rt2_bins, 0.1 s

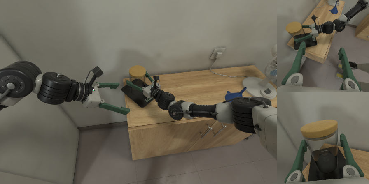R 750 -91 131, 86 49 -10, 50 -87 0, 124. L 502 14 271, 25 -71 -65, -97 -24 -10, 124. Camera 153 -11 730, 63 -9 -77, -15 -99 0

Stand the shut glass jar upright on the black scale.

0 119 123 134 126 130 128 0 128 128 128 128 128 128 0
